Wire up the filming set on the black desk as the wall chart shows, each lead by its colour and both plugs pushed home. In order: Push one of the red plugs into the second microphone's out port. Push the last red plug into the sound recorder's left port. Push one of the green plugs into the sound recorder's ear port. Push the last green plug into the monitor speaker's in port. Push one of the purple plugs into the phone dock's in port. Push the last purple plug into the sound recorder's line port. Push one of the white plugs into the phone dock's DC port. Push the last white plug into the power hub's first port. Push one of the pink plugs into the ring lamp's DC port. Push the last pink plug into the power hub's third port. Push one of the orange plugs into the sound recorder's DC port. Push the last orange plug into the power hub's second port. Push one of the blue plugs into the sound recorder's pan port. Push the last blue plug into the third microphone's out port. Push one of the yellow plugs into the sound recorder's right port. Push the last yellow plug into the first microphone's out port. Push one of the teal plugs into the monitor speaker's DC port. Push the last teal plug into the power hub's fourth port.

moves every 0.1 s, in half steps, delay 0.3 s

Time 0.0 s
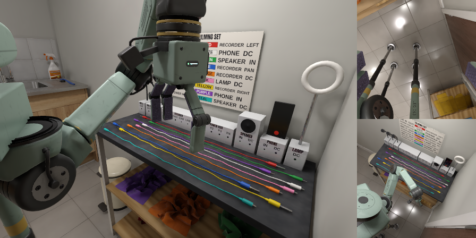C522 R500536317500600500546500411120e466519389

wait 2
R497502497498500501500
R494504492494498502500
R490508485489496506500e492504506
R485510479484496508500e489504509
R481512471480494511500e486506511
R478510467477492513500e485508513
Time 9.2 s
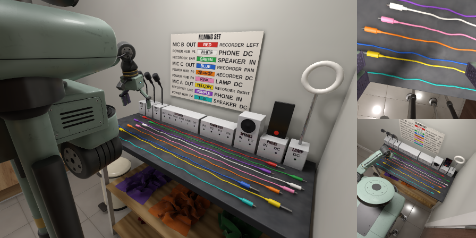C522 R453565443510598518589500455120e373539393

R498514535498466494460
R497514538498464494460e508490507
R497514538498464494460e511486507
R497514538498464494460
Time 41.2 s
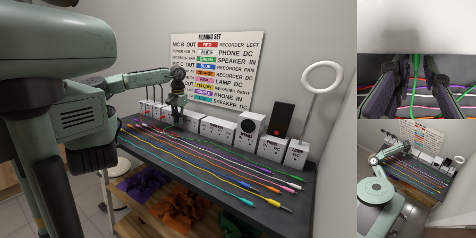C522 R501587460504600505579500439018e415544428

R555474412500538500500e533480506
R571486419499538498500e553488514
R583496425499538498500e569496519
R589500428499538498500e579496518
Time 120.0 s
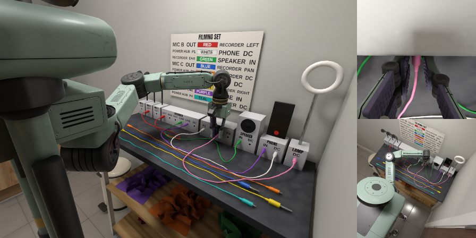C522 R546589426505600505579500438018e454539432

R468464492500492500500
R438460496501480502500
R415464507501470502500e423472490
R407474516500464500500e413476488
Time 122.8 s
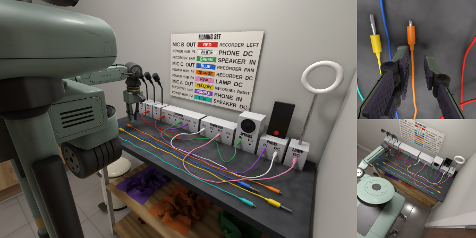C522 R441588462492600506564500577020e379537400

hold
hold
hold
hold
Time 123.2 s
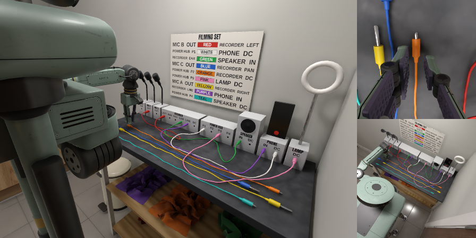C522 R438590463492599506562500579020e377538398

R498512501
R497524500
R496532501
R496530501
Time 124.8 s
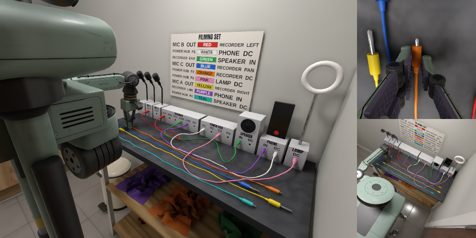C522 R437597464491599506562501579011e376542399

R503486500
R506466498502502499500
R513446494500514500500e510472500
R519442492500526500500e511472501
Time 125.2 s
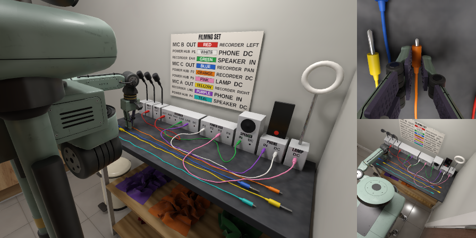C522 R437597464491599506562501579010e376542399

R527446491500534500500
R527456491500536500500
R527458491498538501500
R528460493500538500500
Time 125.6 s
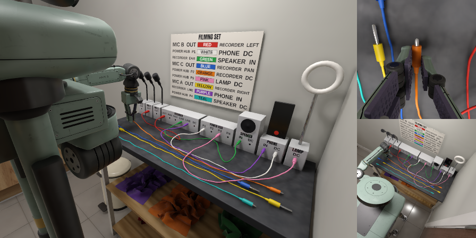C522 R440587462493599508571500570010e377538398

R529460492499538498500
R529460492499538498500e512488508
R531464490500538500500
R538472487500538500500
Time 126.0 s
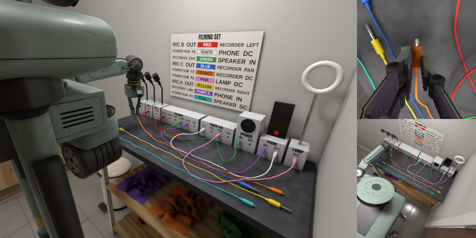C522 R445579461494599509586500551010e379536400

R549486484500538500500
R557496482500538500500
R568510476500538500500e525504528
R574518474500536500500e530504530
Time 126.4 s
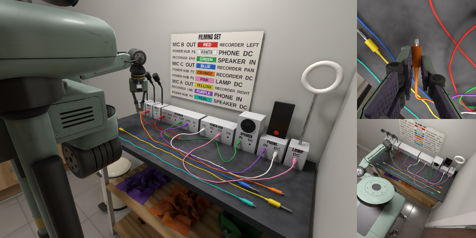C522 R453571458498599510597500523010e382534402

R577524471500536500500e533508535
R580526471500538500500e536514538
R580526471499538498500e540512537
R581526470499538498500
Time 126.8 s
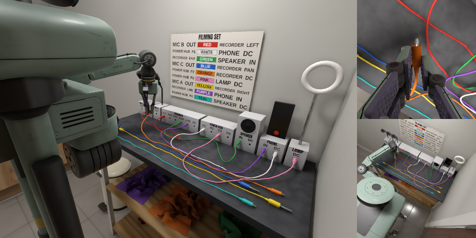C522 R468573453500599511600500495010e387535408

R579526470500538500500
R581526470502538499500
R584528471500536497500e556514537
R589532470499534498500e563510537
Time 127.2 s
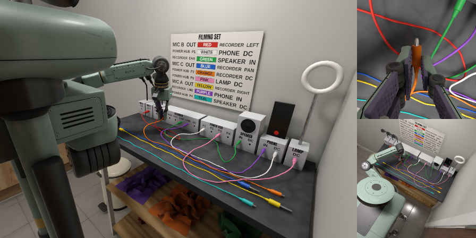C522 R484579447503600509595500468010e396537417

R580532471500526500500e562508532
R571530476500518500500e558510528
R547520485502510499500e537508517
R525510493500506497500e519504508
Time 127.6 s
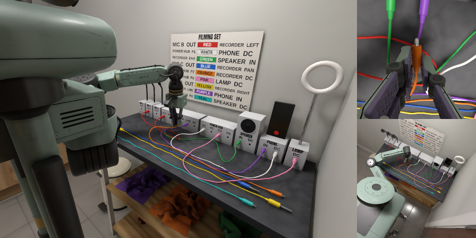C522 R502585441505600508584500445010e409540425

R509502495
hold
hold
hold
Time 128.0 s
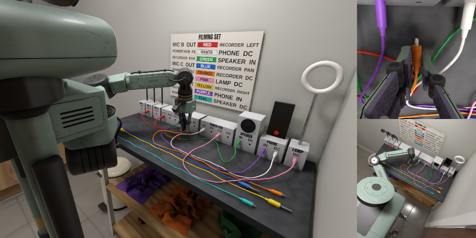C522 R511589438506599508580500439010e418541429

hold
R511500517
R522502531
R525502534
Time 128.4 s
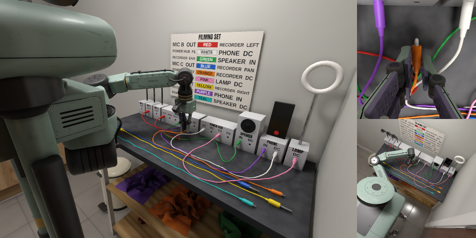C522 R511589438507599508579500439010e417541429

R524500530
R518500522
R513500516
R509500514
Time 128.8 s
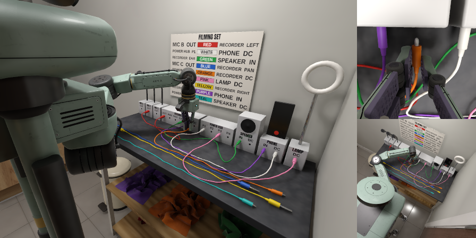C522 R515589444506600508579500439010e422542430

R509500514
R513500516
R514500517502500499500
R511502517
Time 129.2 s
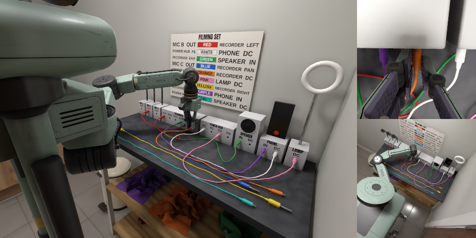C522 R517589446506600507579500439010e425543431

R505502509e502496499
R501502504e495492497
R499502498
R497500497
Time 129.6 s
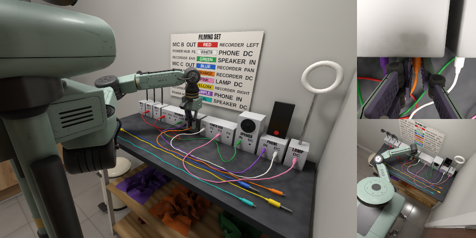C522 R518589448506600507579500439010e427543432

hold
hold
R497500497500500500510
R497500497500500500509
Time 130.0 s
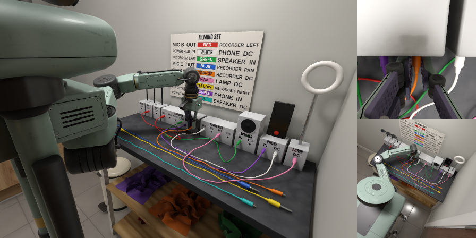C522 R518589448507599508579499439010e426542431

hold
hold
R497492497
R494476489
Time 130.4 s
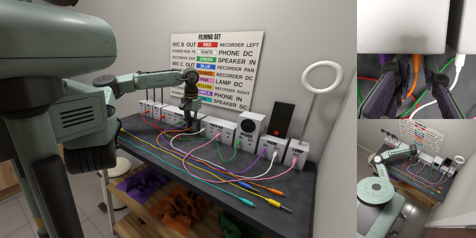C522 R518589447507599508579499439020e425542431

R499464467501508502500
R512458439500522500500
R527464422498532501500e523482500
R536474417498534501500e532484502
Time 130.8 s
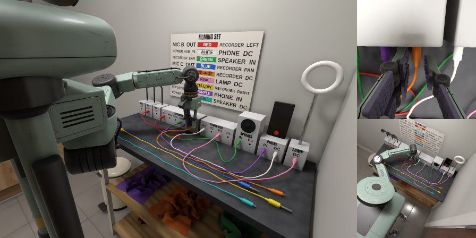C522 R517586446507599508579500438020e425541431

R541486420500536500500e542490504
R546494424500538500500e548498508
R549500430500538500500e553502508
R550502431500538500500e556502506
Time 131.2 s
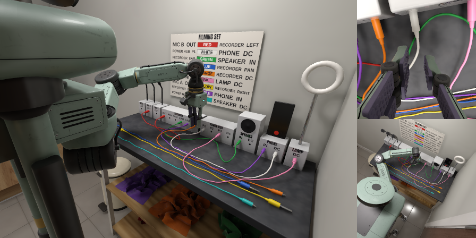C522 R523579430508599507563500423020e429537431

R548504433499538498500e557502503
R548502433497538500500
R547502434498538501500
R547502434500538500500
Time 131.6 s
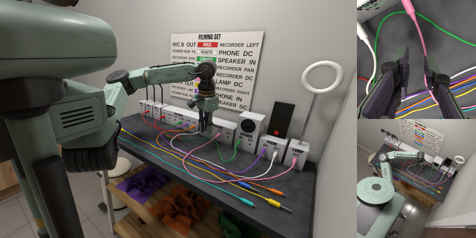C522 R533579415509599505540501408020e440537432

R550504431499538498500e563502495
R548502433499538498500
R548502433500538500500
R548504433500536500500
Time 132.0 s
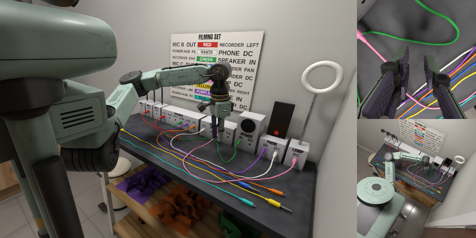C522 R543579401510600501513500401020e453538432

R548504433499536498500e569504483
R548502433500538497500e566502480
R548502433500538497500e568502476
R548504433500538500500e570504472
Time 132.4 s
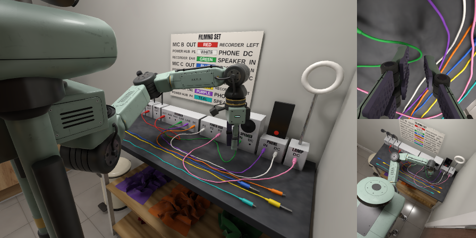C522 R553580387509600498486500401020e468538430

R550510431500536500500e570508469
R551520426499536498500e572514465
R546532427499532498500e565516466
R541540436499526498500
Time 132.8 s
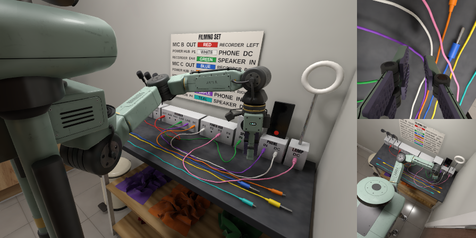C522 R564581372509600496459500409020e483539425

R531536452500518497500
R517522473502510499500
R507510487
R502504496
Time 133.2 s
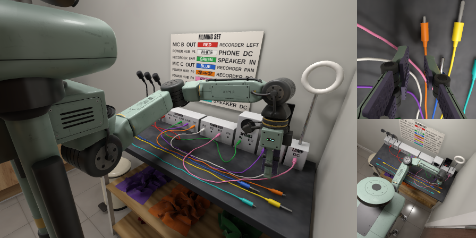C522 R572587359508599494442499419020e497542417

hold
R500500500
hold
R500500497500498500500
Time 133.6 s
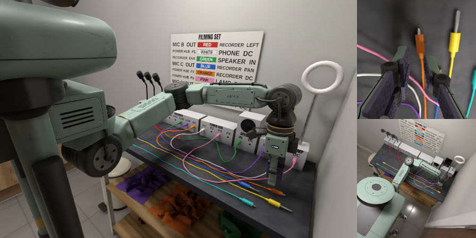C522 R575590356508599494438500421020e500544415

R501502494500492500500
R501506489500486500500
R503512487500484500500
R504520489500488500500
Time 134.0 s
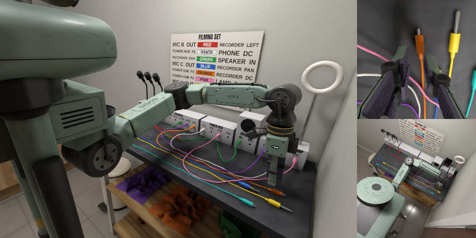C522 R575590355508599494439500421020e500544415

R503530495
R503530497
R502524499
R502514499
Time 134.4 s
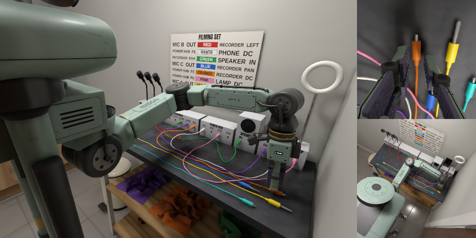C522 R575593353509599495447500415020e502544414

Re498498501
R500502500
R500502500500498500480
hold
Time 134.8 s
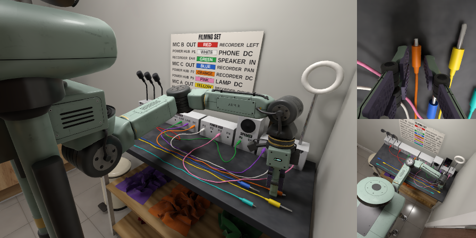C522 R576597353509599495447500415020e502547414

hold
hold
R500502500
hold
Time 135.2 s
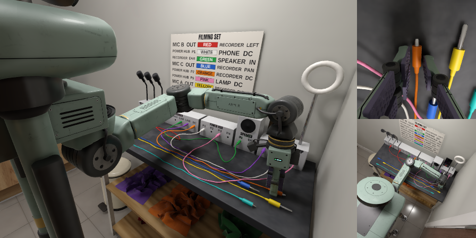C522 R576597353509599495448501415014e502546414

hold
hold
hold
hold
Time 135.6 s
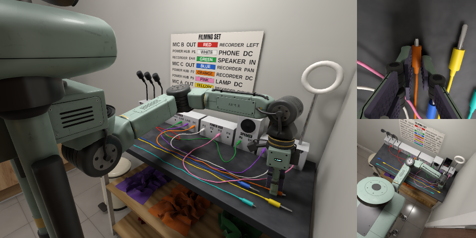C522 R576597353509599495448501415011e502546414

R498484501
R495464504498498501500
R492446512500486500500
R488440520500474500500e478462505
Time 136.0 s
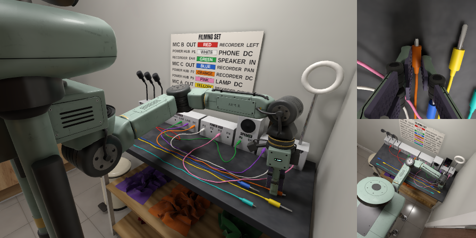C522 R576597353509599495448500415010e502546414

R485444525500468500500e474458506
R486452527498464501500
R486456527500462500500
R486456527500462500500
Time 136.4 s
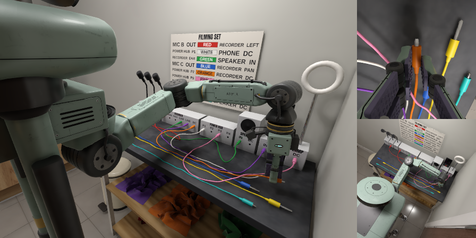C522 R574586356510599496459500409010e500541415

R484458528500464500500
R483458529498462501500e473468504
R474462531501462502500e467468506
R464464535501462502500e456466510
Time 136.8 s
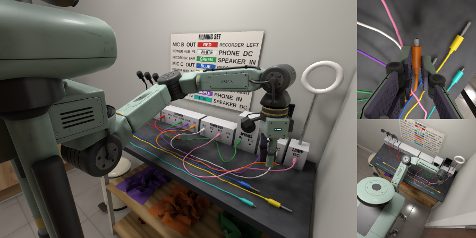C522 R570577361511599498485500401010e494535416

R451468542500462500500
R440472546498462501500
R431478551498462501500
R426486555500462503500e416484524
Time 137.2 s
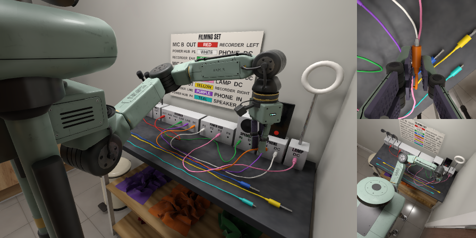C522 R564569368511599501513500401010e487528418

R426498565500462503500e412490522
R434510571500464503500e415502522
R446528582501464502500e421514523
R460542584501466502500e433520518
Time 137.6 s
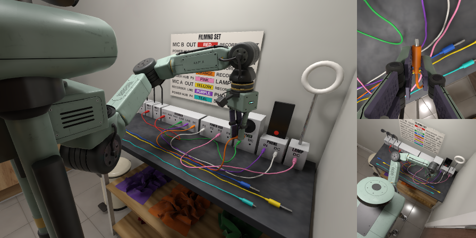C522 R550565379510599504540499408010e471524423

R472556587501468502500e444526517
R479562589500472500500e454532516
R482564589500474500500e456532515
R479562589500476500500e456532512
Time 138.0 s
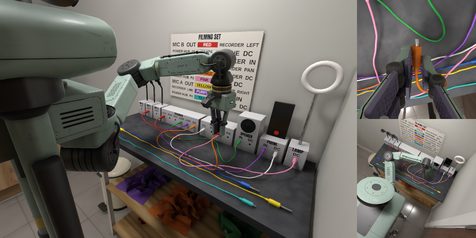C522 R539571396508599506562500421010e454527428

R474550580500480500500
R470538565502486499500
R476524543503492500500
R486512524501496502500
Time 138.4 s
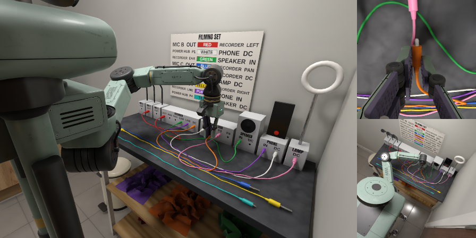C522 R535584415507600507575500434010e444534431

hold
hold
hold
R511500514
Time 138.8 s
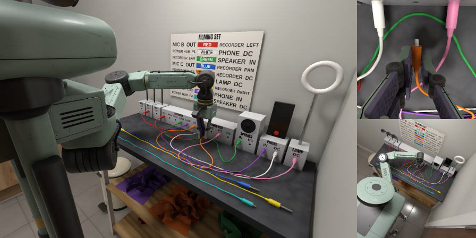C522 R530589423506600507579500438010e438538432

R524500530500498500500
R528500534e521498501
R524500530
R516498520502500499500
